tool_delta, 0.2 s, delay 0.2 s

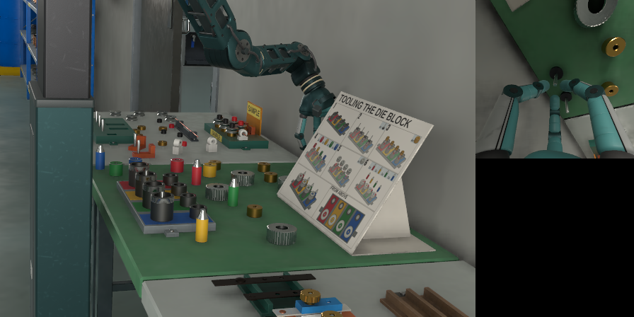R 228 419 1923, 6 100 3, -80 3 59, 21, tips 0 -19 152, 16 9 152, -17 10 152. Base. Camera 1296, 1 23 97, 100 -6 0

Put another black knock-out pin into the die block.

R504501520500500500499t500501500i500500500m500500500 B500500500
